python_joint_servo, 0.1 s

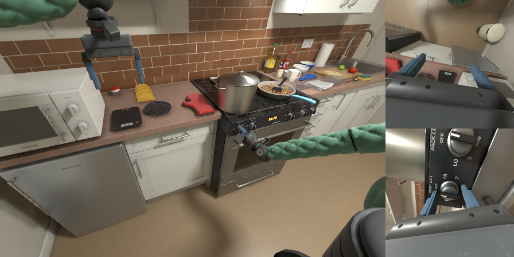R joints 82 78 -126 107 -60 -52 31, 744 -585 851, 100 -1 0, 0 -42 -91, 55. L joints 112 31 -86 110 112 -98 81, 642 6 1280, 0 0 -100, 0 100 0, 110. Torso joints 682. Camera 143 -36 1454, 74 -28 -61, -36 -93 0
right.servo_j([1.430, 1.367, -2.191, 1.861, -1.044, -0.915, 0.542])
right.gripper.move(0.055)
left.servo_j([1.950, 0.544, -1.501, 1.914, 1.963, -1.705, 1.409])
left.gripper.move(0.110)
torso.move(0.682)

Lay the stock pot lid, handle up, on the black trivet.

right.servo_j([1.418, 1.398, -2.188, 1.898, -1.049, -0.929, 0.528])
